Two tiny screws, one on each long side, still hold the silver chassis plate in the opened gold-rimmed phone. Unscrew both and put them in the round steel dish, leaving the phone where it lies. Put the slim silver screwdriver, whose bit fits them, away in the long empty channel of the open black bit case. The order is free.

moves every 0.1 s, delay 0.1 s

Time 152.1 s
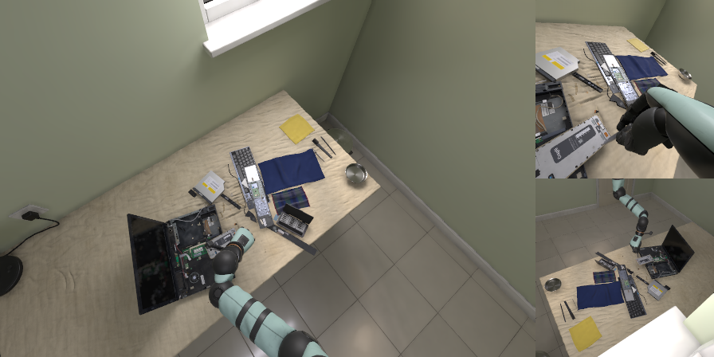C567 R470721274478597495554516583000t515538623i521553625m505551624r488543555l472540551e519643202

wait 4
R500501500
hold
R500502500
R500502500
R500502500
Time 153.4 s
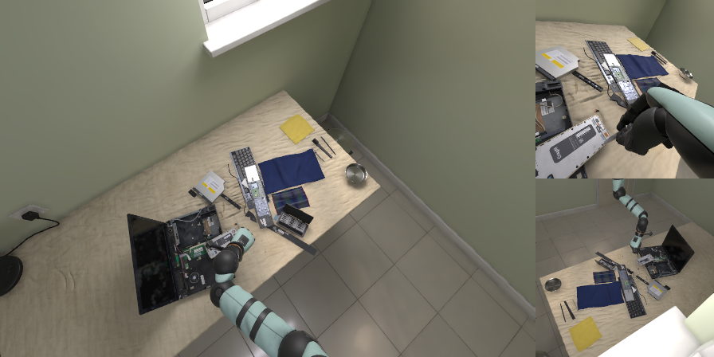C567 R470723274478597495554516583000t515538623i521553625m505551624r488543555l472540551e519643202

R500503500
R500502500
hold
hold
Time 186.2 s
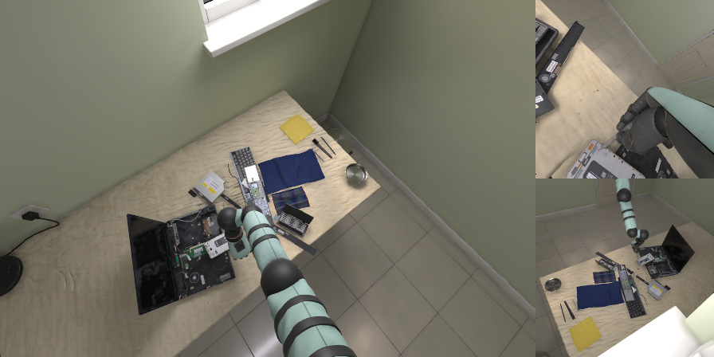C567 R472726269472596508554523419000t515539623i521554625m505552624r488543555l472540551e508629241

Rt501508497i499491496m500497499
hold
R500499500
R501498501
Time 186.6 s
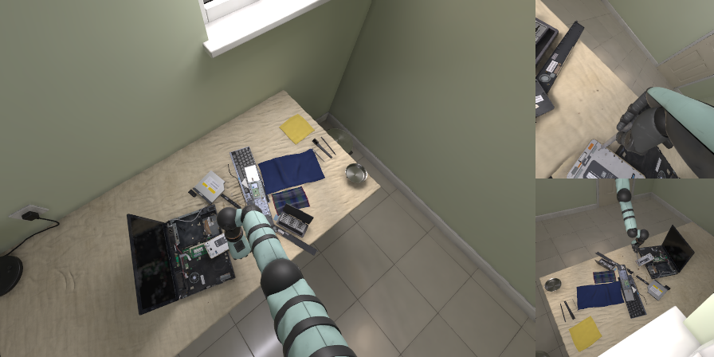C567 R472726269472596509554523419000t515538623i521553625m505552624r488543555l472540551e508629241

R501497501
hold
R500498500
R500497500
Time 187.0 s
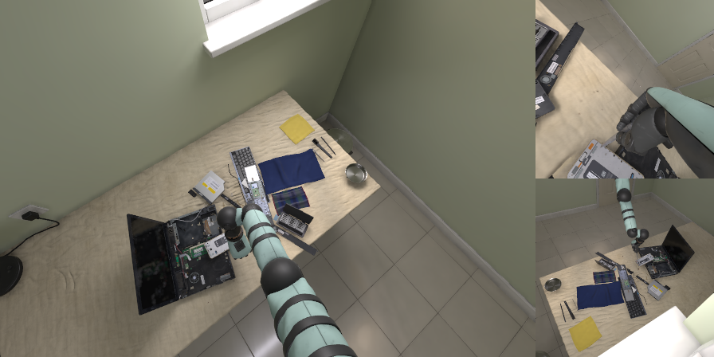C567 R472725269472596508554523419000t515538623i521553625m505551624r488543555l472540551e509629242

R500496501
R500496500
R500496500
R500497500
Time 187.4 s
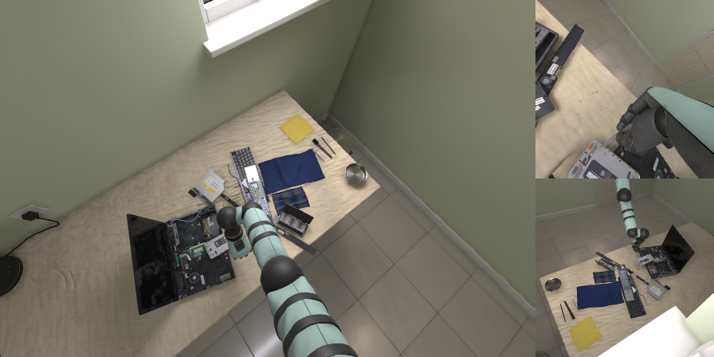C567 R472723269472596509554523419000t515538623i521553625m505551624r488543555l472540551e508628243

R500497500
R500497500
R500496500
R500496500499502500500
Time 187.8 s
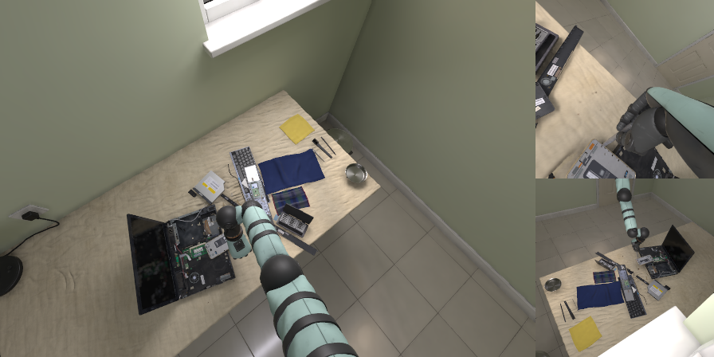C567 R472722269472596509554523419000t515538623i521553625m505551624r488543555l472540551e508628244

R496497502498512501500
R493498504496524502500
R492498503492536503500
R492498502490545504500t501510497m500497498
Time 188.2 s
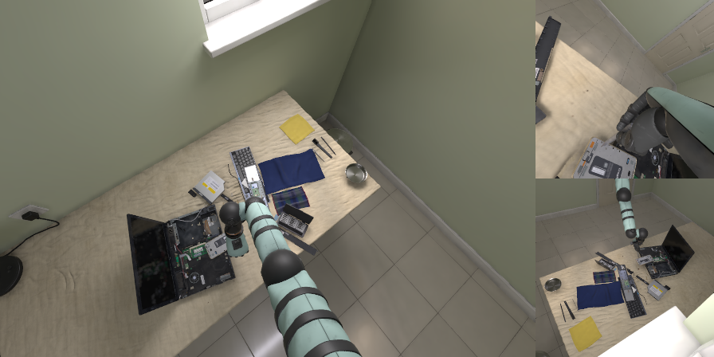C567 R470721270473595511530520407000t515538623i521553625m505551624r488543555l472540551e509626247

R494499501488549505500t501512496i499490496
R496500500486549506500t502514496m500496498
R497499503484548505500t502515495i499489496
R497498504483548505500m500495497
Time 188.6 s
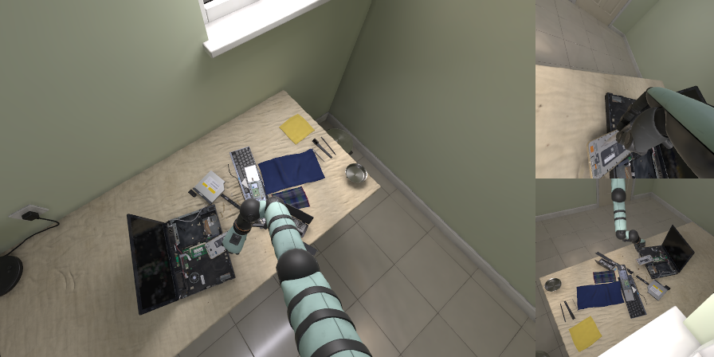C567 R467720271475596512458501409000t515539624i521554625m505551624r488543555l472540551e517628247

R499498507481548505500i499488495
R503499506478547506500
R505500509478547505500
R506501506478547504500
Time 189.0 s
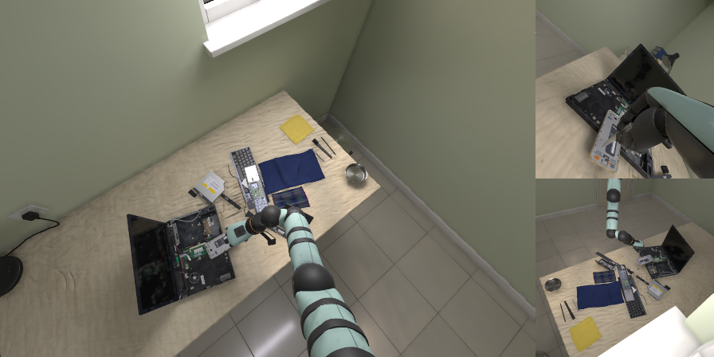C567 R467719274474596500410475463000t515539624i521553625m505551624r488543555l472540551e526633239

R506502504479548503500
R506502503481548501500
R503502499485545498500
R500500498488542495500
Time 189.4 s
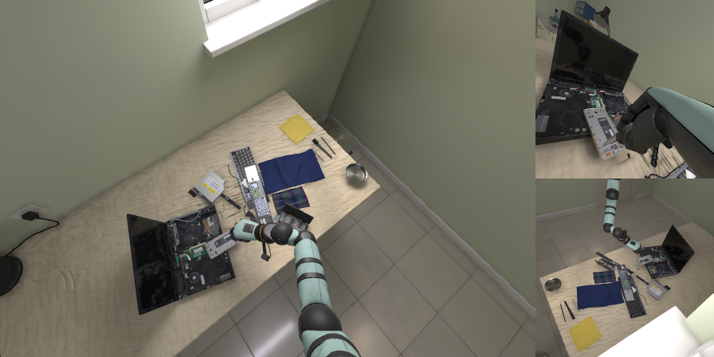C567 R470720276468594491412474539000t515539624i521553625m505551624r488543555l472540551e530642216

R499499498491538494500
R500499499493534495500
R500499499494531495500
R500499499494530495500
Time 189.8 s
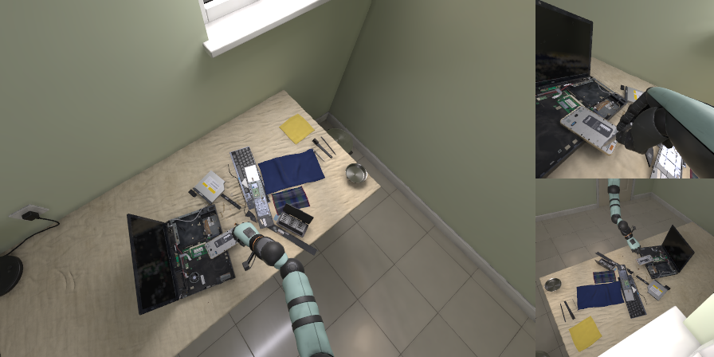C567 R470720275471595493445489583000t515539624i521553625m505551624r488543555l472540551e531644191

R500499500493531495500
R500500500493532496500
R500500500493532496500
R501500499492532496500
